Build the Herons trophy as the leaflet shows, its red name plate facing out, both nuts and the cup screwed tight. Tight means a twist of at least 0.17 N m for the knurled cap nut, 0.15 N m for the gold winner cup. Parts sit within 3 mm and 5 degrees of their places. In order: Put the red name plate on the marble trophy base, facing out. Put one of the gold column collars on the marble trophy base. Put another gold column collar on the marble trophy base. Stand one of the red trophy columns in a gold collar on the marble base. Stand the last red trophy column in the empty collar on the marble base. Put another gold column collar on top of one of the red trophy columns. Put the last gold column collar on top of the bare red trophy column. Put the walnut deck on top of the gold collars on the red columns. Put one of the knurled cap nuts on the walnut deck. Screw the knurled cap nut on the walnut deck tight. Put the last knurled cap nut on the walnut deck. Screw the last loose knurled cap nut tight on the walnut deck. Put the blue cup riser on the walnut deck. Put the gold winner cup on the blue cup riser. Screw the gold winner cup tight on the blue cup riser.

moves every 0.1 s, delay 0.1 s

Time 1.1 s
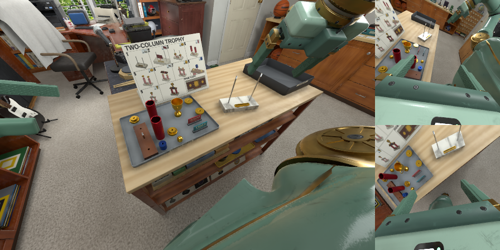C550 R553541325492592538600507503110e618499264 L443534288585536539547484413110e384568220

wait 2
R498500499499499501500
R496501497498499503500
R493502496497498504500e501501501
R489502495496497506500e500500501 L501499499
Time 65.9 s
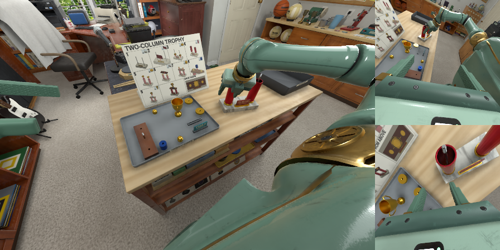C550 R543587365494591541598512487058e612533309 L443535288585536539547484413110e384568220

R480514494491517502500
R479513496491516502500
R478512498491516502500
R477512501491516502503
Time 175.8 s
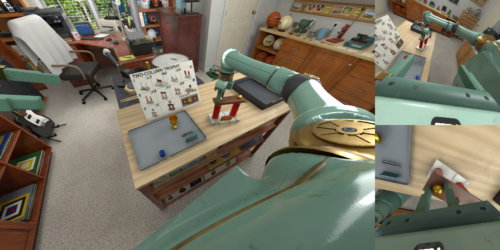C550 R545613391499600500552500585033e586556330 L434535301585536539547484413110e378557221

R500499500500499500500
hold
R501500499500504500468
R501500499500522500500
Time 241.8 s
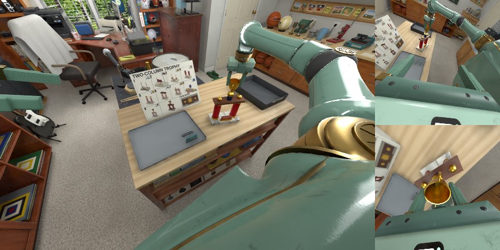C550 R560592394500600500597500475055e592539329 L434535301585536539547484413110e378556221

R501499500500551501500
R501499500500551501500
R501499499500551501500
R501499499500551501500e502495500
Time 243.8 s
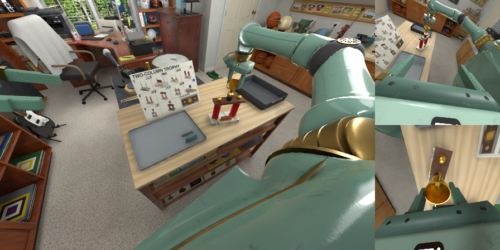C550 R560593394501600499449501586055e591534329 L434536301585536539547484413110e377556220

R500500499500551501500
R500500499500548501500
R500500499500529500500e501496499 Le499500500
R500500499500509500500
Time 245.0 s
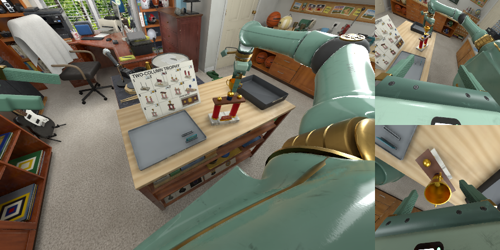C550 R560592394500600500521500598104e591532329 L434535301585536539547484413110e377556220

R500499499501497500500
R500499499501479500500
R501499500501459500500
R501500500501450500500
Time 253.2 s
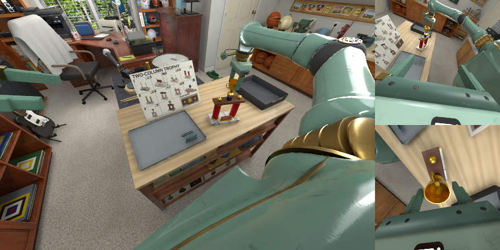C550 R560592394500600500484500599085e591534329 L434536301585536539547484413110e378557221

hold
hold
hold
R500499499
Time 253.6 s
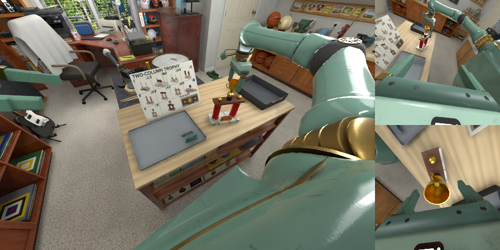C550 R560593394500600500485500599096e591534329 L434536301585536539547484413110e378557221

hold
R501497499
R501483499e501492499 Le499500500
R500467497
R498457486
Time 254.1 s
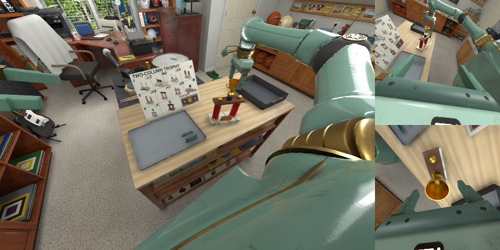C550 R560587394500600500485500599096e592532328 L434535301585536539547484413110e377556220

R498458474
R498469471
R498484475
R499494486
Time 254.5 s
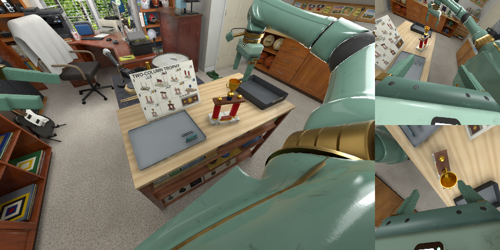C549 R559572384500600501485499599096e597529324 L434535301585536539547484413110e377556221

R500498495
hold
hold
hold
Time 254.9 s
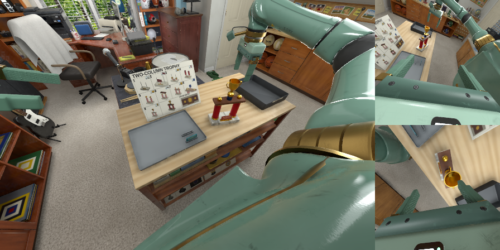C550 R559571382500600500486500599096e599530322 L434535301585536539547484413110e377556220

hold
hold
hold
hold
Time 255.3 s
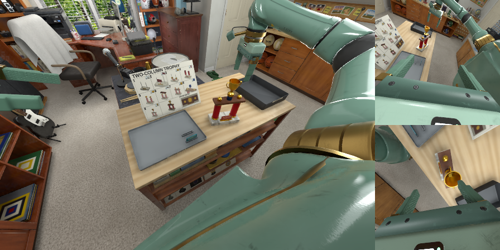C550 R559571382500600500485500599096e599530322 L434535301585536539547484413110e377556220

hold
hold
hold
hold
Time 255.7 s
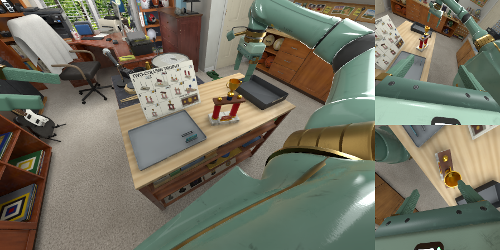C550 R559571382500600500485500599096e599530322 L434535301585536539547484413110e377556220

done
